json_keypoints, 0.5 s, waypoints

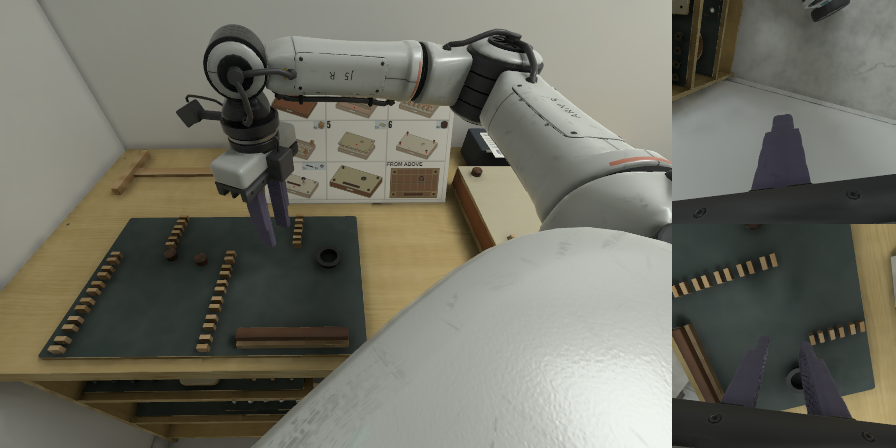R 452 -205 101, -1 0 -100, 41 -91 0, 36. L 336 368 160, 0 0 -100, -95 31 0, 0. Base. Head -42 46. Camera 130 -54 467, 52 -46 -72, -67 -74 0
{"right": {"points": [453.1, -205.0, 221.4, 440.3, -179.9, 101.5, 462.9, -230.7, 101.3]}, "left": {"points": [335.4, 367.4, 280.0, 326.1, 371.0, 160.0, 345.2, 364.8, 160.0]}, "base": [0.0, 0.0, 0.000], "head": [-0.733, 0.803]}

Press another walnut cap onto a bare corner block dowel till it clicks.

{"right": {"points": [549.4, -95.7, 207.0, 528.9, -76.3, 87.1, 570.3, -113.4, 86.9]}, "left": {"points": [335.5, 367.7, 279.8, 326.0, 371.0, 159.8, 345.3, 364.9, 159.8]}}
